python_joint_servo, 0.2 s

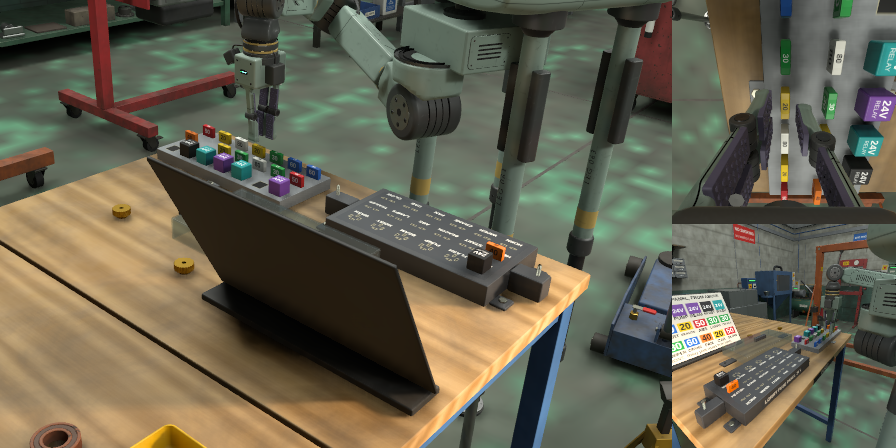R joints 91 107 -61 129 122 -100 -67, 517 -114 936, 0 0 -100, 93 37 0, 21. Torso joints 560. Base. Camera 1104 1175 1487, -45 -76 -47, -87 49 5
arm.servo_j([1.597, 1.859, -1.062, 2.255, 2.125, -1.752, -1.164])
arm.gripper.move(0.021)
torso.move(0.560)
base.move(0.000, 0.000, 0.000)

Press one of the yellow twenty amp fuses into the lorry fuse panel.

arm.servo_j([1.596, 1.855, -1.072, 2.267, 2.111, -1.742, -1.158])
